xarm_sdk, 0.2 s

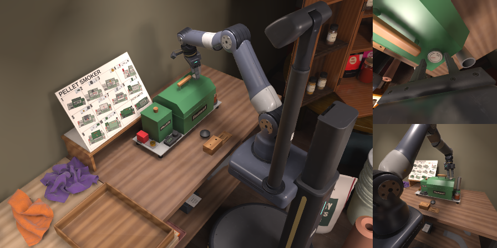R 613 -113 253, -9 -20 -98, 92 -40 0, 47. Base. Camera -446 1014 1278, 53 -53 -66, -71 -70 -1
arm.set_servo_cartesian([613.1, -113.4, 253.2, -179.8, 12.4, 66.6])
arm.set_gripper_position(366)
base.move(0.0, 0.0, 0.0)

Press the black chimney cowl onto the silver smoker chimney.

arm.set_servo_cartesian([594.5, -102.1, 268.6, -179.7, 10.9, 60.6])
arm.set_gripper_position(512)
base.move(0.1, 0.0, 0.0)
